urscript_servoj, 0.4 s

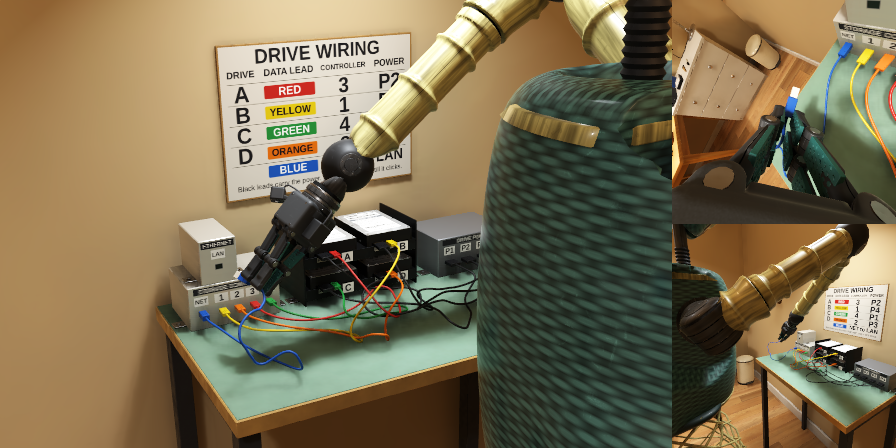R joints 125 17 47 118 -48 -6 51, 617 175 147, 9 69 -72, 21 -72 -66, 10. Torso joints 596. Base. Camera -493 692 619, 82 -49 -30, -52 -85 -3
servoj([2.1841, 0.2938, 0.8132, 2.0598, -0.8458, -0.1018, 0.8825])
rq_move(232)
set_torso([0.596])
set_base([0.000, 0.000, 0.0000])

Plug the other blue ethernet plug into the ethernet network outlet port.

servoj([2.1836, 0.2905, 0.7676, 2.0811, -0.8177, 0.0572, 0.9208])
rq_move(242)
